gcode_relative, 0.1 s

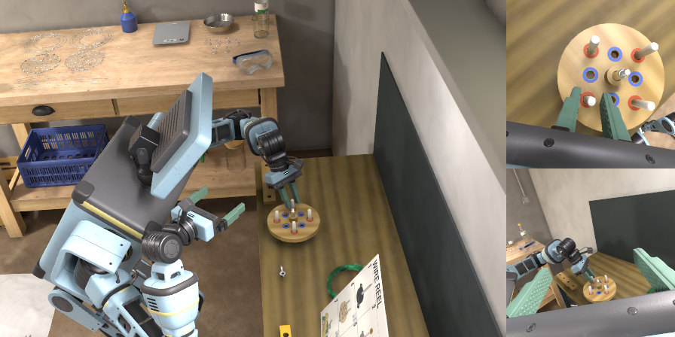R 387 -100 388, 39 92 -7, 92 -38 4, 110. L 485 253 79, 35 -26 -90, -61 -79 -1, 27. Camera 802 -1115 1375, -24 74 -63, 96 26 -6

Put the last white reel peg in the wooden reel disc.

T1 G91 G1 X0.0 Y0.1 Z0.0
T2 G91 G1 X0.1 Y0.2 Z1.1 A0.0 B0.0 C0.0 S33.7
